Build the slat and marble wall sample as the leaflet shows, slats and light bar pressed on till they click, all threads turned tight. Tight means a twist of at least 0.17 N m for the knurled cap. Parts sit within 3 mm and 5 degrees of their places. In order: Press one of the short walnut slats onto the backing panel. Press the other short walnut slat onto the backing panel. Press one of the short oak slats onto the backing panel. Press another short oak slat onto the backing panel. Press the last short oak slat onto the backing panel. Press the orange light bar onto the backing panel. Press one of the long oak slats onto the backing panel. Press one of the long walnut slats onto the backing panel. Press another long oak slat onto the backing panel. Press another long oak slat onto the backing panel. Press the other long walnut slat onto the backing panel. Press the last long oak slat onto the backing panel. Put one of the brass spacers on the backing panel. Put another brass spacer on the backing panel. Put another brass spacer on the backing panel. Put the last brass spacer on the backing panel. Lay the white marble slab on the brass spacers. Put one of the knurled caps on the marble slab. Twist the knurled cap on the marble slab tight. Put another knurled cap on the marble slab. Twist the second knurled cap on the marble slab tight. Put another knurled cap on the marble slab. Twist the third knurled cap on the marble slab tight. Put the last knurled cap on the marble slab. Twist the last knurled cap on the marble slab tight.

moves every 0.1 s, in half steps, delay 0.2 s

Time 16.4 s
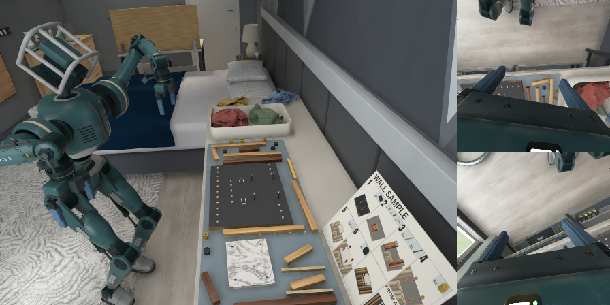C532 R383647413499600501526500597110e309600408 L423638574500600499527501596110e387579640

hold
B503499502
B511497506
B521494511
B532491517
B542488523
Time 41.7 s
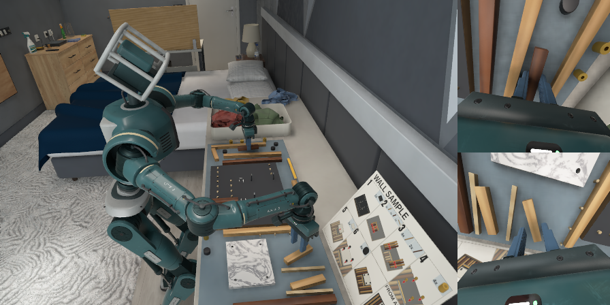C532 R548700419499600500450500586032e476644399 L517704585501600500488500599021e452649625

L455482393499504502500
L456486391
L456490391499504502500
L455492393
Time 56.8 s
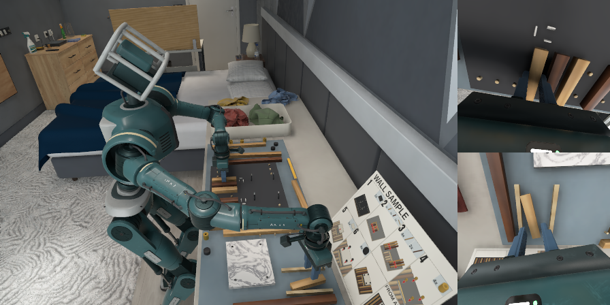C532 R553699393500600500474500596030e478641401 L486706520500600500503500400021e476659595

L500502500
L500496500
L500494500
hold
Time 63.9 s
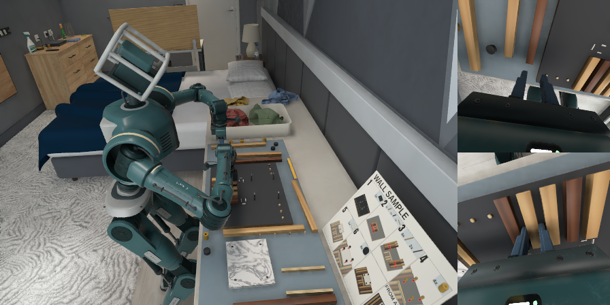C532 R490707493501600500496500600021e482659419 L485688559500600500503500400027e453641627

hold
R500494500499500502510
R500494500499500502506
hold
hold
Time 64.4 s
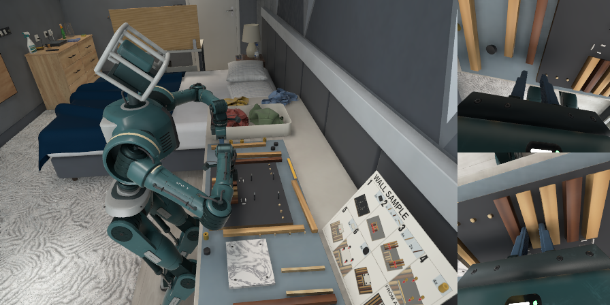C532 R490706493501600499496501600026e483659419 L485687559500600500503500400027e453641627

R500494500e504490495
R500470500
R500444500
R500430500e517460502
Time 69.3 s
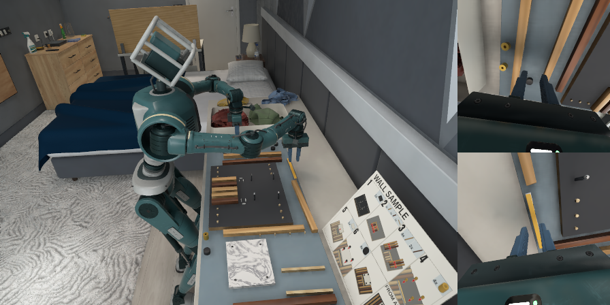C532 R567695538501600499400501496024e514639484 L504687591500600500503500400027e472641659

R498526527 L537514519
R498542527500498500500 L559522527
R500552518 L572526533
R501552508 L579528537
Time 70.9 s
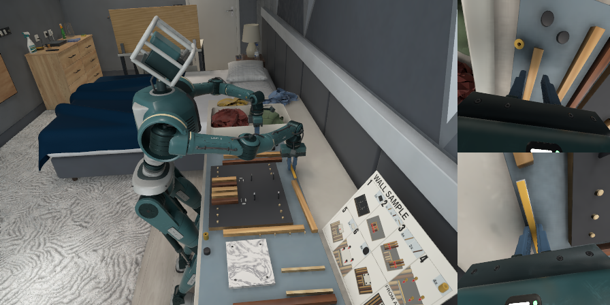C532 R566710543501600499400501495013e511647493 L530697603500600500503500400032e476644656

R440444462502500501500
R422452446
R410460439
R400472435
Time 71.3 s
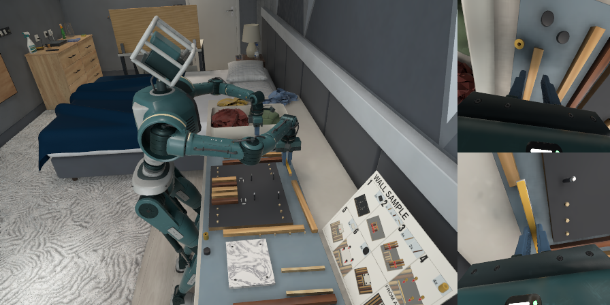C532 R557699537501600500400501495013e513642478 L530697603500600499503499400032e476644656

R397480433e476496403
R397488433
R396494431
R396504431500502503500
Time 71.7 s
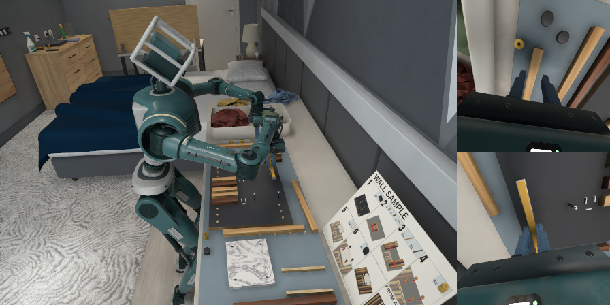C532 R536693523501600500400501495013e510642455 L530697603500600499503499400032e476644656

R397514433
R411524441
R425534452
R451540468
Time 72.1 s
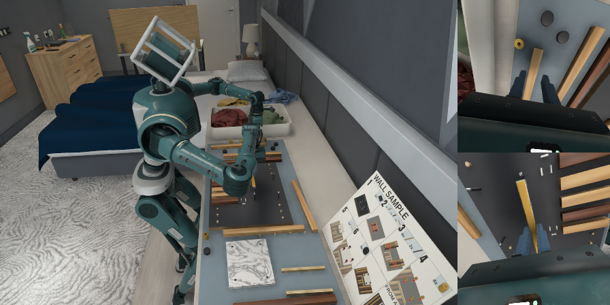C532 R514695508501600500400501496013e500643437 L530697603500600499503499400032e476644656

R476540485
R491528495
hold
hold
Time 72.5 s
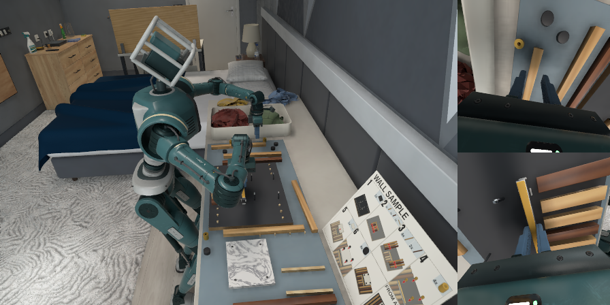C532 R505703503500600500400499496013e493647429 L530697603500600500503499400032e476644656

R500504500e503494503
R501508498
R501508498
R500508500
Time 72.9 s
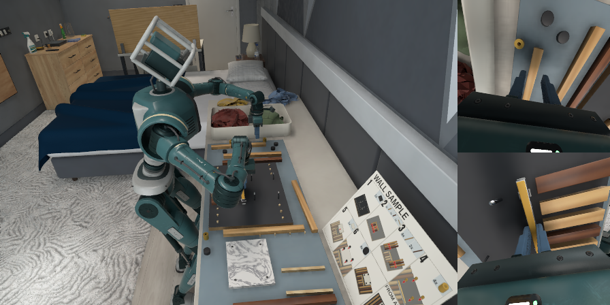C532 R505704503500600500400500496013e493647429 L530697603500600500503500400032e476644656

R500510500
R500510500
hold
R500504500500500500500
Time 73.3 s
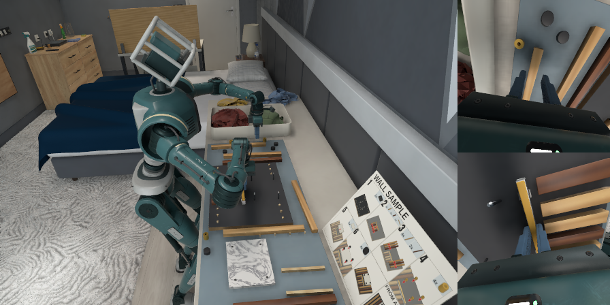C532 R505706502500600500400500496013e493647428 L530697603500600500503500400032e476644656

hold
hold
R500506500
R500510500
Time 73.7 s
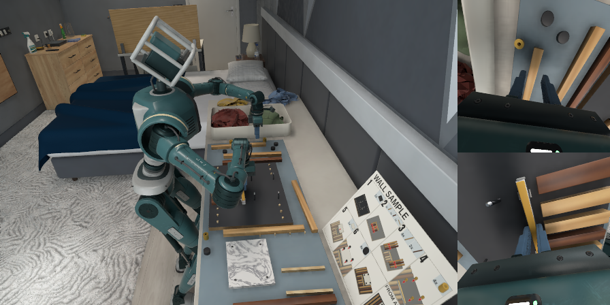C532 R505706503500600500400500496013e493648429 L530697603500600500503500400032e476644656

R498520499
R498530499
R498532499
hold
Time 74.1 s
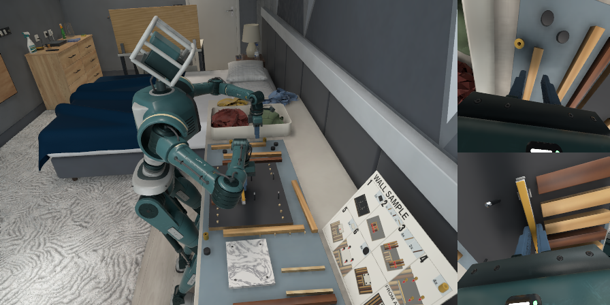C532 R505707503500600500400500496013e493648429 L530696603500600499503499400032e476643656

hold
R498522499
R498510499
R498498499
R498490499
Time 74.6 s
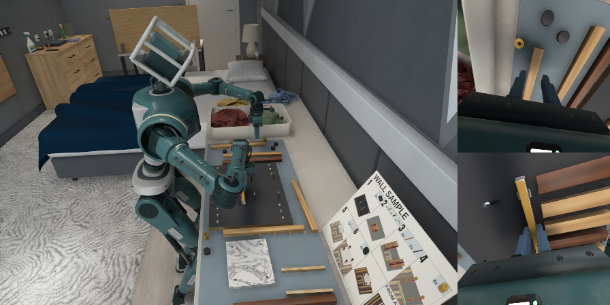C532 R505708503500600500400500496013e493648429 L530697603500600500503500400032e476644656

R498486499
hold
hold
R500486500
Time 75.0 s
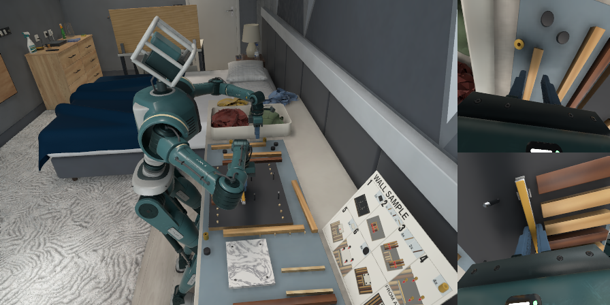C532 R505708503500600500400500496013e493649429 L530697603500600500503500400032e476644656

hold
R500486500500500500510
R500486500500500500506
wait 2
R501498498 L497502500
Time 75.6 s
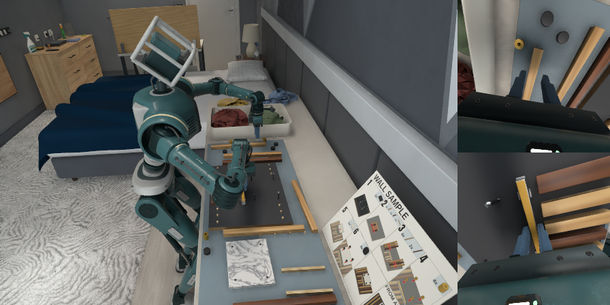C532 R505706503500600500400500496019e493648429 L530696603500600500503500400032e476643656

R501478496500502500500 L477502499
R499458486500506500513 L452502498
R499458452500516500500 L425508499
R501470413500528500500 L409514498
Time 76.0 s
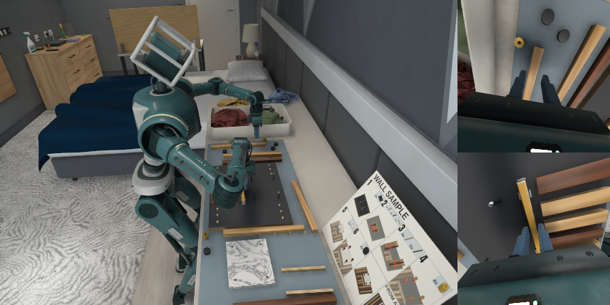C532 R505704502499600500400499497019e493647428 L528697603500600500503500400032e474644656

R500480392500536500500 L410524497
R499486388500538500500 L425534496
R500488387499540502500 L454544498
R500490387499540502500 L482544500
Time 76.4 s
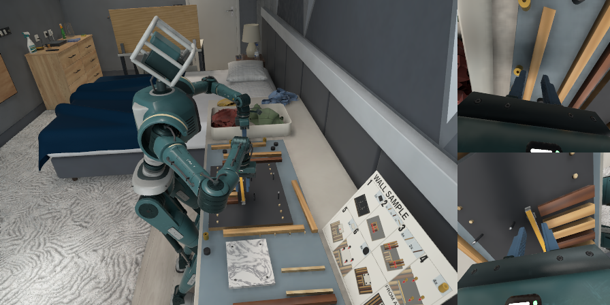C532 R505697487500600500401500515032e480641416 L511700603501600500504500400032e464643662

R500494387499540502500 L497538500e501504498
R500496387500538500500 L500528500500502500500
R500496387498538499500 L502514501
R499496385498538499500 L500504500500500500468
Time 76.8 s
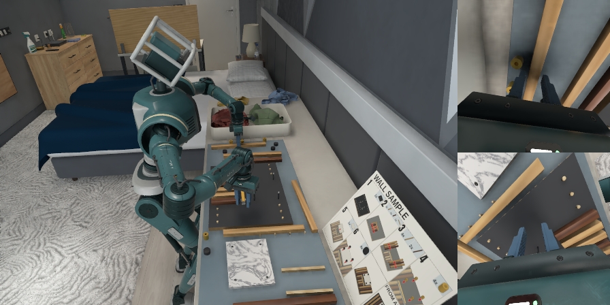C532 R505695463499600501410499543032e458633404 L505709603500600500504500400032e461645663

R499496385500540500500 L500500500
R500496387500540500500 L500500500
R500498387499538502500
R500500387499538502500e466492500
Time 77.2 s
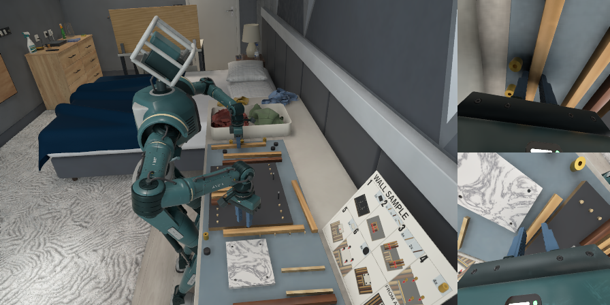C532 R505694438500600501426499568032e440626401 L505711603500600500503500400022e461645663

R501502385500538500500e473498501
R500504387498538499500e483500501
R497508387497538500500
R500510387499540502500 L500496500
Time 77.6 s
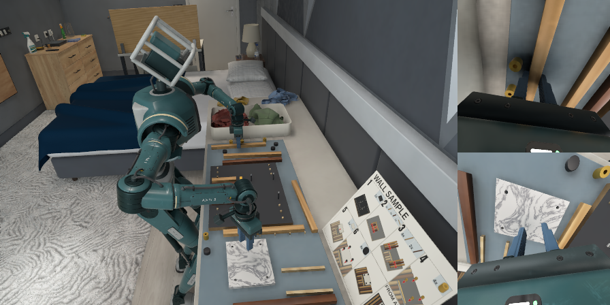C532 R505694414500600502448498586032e432624402 L505711603500600500503500400021e461645663

R502512388500538500500 L500476500
R501512395498536499500 L501456493
R499512412498532499500 L503444466
R501510432497524500500 L505446433
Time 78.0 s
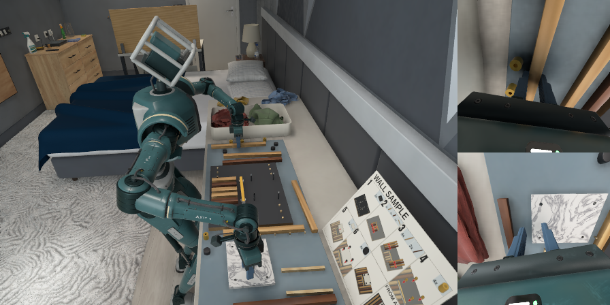C532 R505696390500600502475498597032e433624402 L505709603500600500503500400021e461644663

R501506462499512502500 L510460406
R500502487 L509476392
L509486389
R500500500498500499500 L507492387e587518411
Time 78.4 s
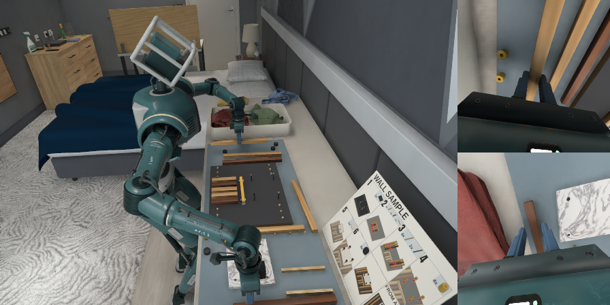C532 R505698375500600501493499600032e437625401 L506698590500600500503500400021e472646657

L508500386e578516406
L509506389e567518404
L507514406
L504520425
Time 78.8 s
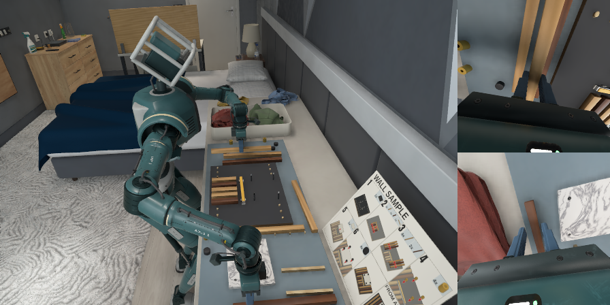C532 R505698375500600501493499600032e437625401 L508696566500600500503500400021e491650639

L503524450
L502526473
L502518489
hold
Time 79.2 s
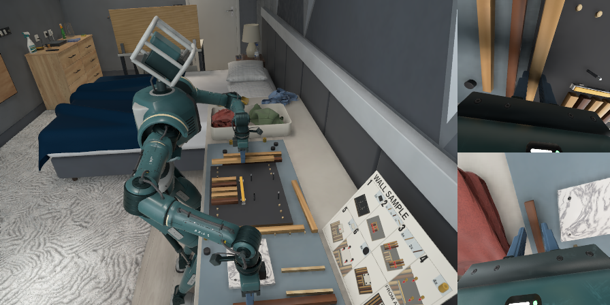C532 R505698375500600501493499600032e437625401 L509700549500600500503500400021e499654623

hold
hold
L499502502
L499506502
L500510500
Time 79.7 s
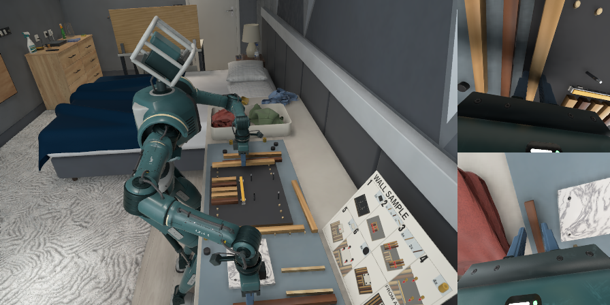C532 R505698375500600501493499600032e437625401 L509703548500600500503500400021e499655622

L500510500
L500508500
L500508500
hold
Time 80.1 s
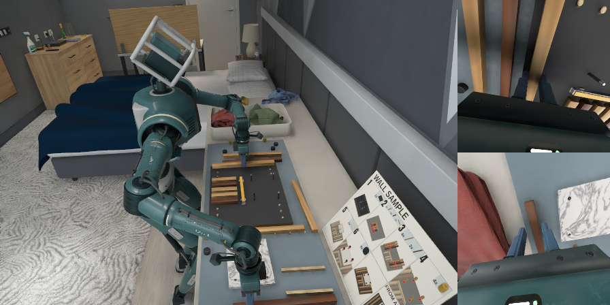C532 R505698375500600501493499600032e437625401 L509705548500600500503500400021e498656622

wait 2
L500504500
L500508500
L500514500
L500520500
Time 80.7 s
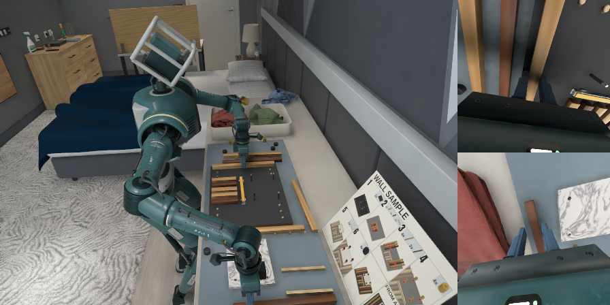C532 R505698375500600501493499600032e437625401 L509706548500600500503500400021e498657622

L500522500
hold
L502512501
L502502501
L502498501
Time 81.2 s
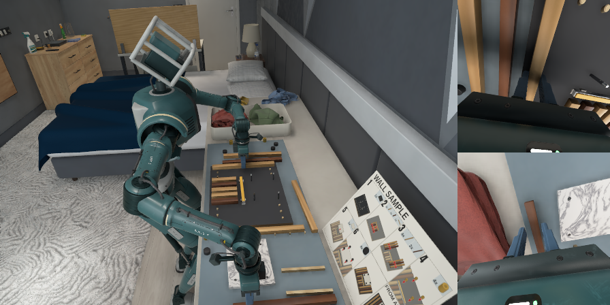C532 R505698375500600501493499600032e437625401 L509706548500600500503500400021e498657622

L502494501
L502492501
hold
hold
L502492501500500500510
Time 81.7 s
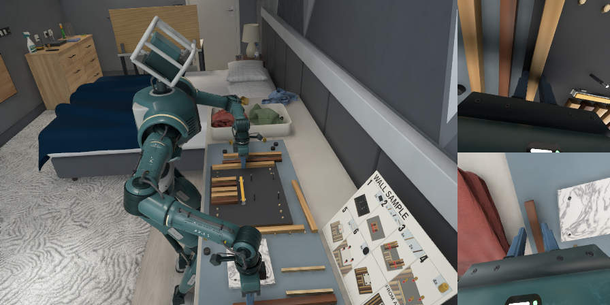C532 R505698375500600501493499600032e437626401 L509706548500600500503500400021e498657622

L502492501500500500505
hold
hold
R513502500 L502488501
R534502503 L505462504
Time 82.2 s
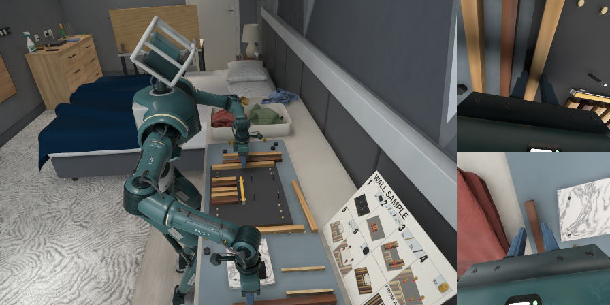C532 R505698375500600501493499600032e437625401 L509705548501600500503500400026e498656622

R563504504 L527448521500500500506
R585510505 L560454547500502500500
R593520506 L587468567
R587530506 L598478576499502502500
